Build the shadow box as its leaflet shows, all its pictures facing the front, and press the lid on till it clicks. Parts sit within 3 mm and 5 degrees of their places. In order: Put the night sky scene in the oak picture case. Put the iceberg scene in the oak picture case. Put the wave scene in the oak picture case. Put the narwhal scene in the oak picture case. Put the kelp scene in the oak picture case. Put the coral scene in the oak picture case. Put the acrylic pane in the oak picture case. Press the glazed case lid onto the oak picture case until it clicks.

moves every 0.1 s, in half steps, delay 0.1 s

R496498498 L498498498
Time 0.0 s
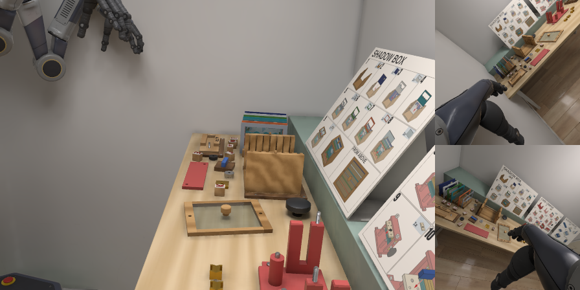C519 R440513478500600500596500472096t515488623i521606624m504606625r487607622l472604602e364516502 L427529573500600500404500528096t515512623i521394624m504394625r487393622l472396602e367544575

hold
R498498498 Li501500500r500511501l500502501
Li502500500m501500500r500542494l502524507
Li502500500m502500500r502563467l506554496
Lr503549448l507560468
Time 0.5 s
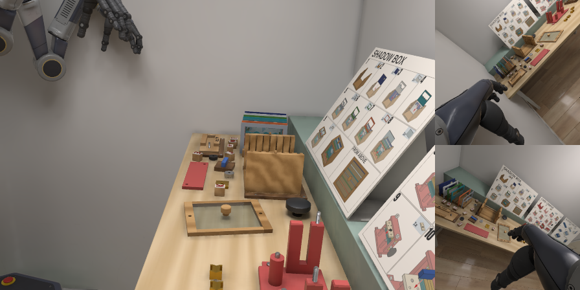C519 R441513478500600500596500472096t515488623i521606624m504606625r487607622l472604602e364516502 L427529573500600500404500528096t515512623i523395624m505394625r487425619l473413608e367544575

Ll505536455
Ll501509466
Ll500499485
Lr500499495
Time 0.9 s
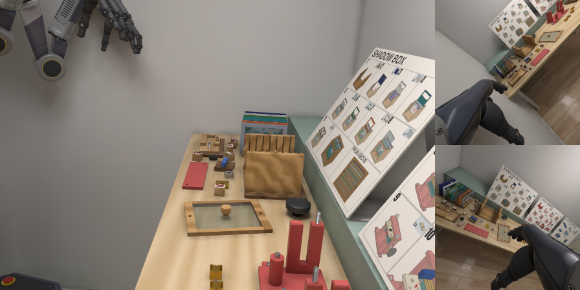C519 R441513478500600500596500472096t515488623i521606624m504606625r487607622l472604602e364516502 L427529573500600500404500528096t515512623i523394624m506394625r490461571l479462563e367544575

Ll500500497 B502499501
B509497503
B518493507
B526490510
